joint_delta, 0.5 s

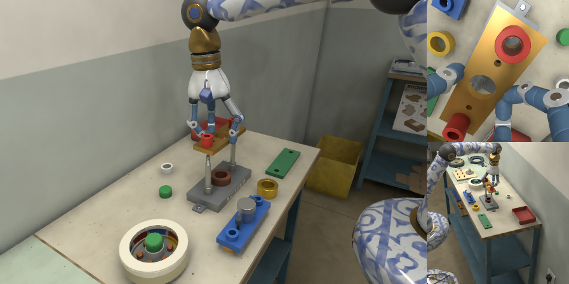R joints -8 32 7 74 -2 81 15, 550 112 137, -12 0 -99, 99 -1 -12, 31, tips 0 -46 146, 4 11 140, -6 11 140. Torso joints 465. Base. Camera 252 610 431, 46 -75 -47, -86 -52 0

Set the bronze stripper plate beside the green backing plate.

R504492500501501507496485t500542483i477479476m524478475 B500500500
